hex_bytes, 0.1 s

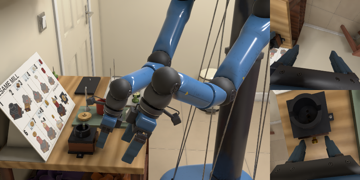R -131 696 997, -34 94 2, 9 1 100, 58. L -27 544 739, -46 88 -7, 5 -5 -100, 94. Base. Camera 1592, 0 44 90, 100 1 0

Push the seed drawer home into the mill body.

7FB83D78584F7DF907624800800800800800800000800800800
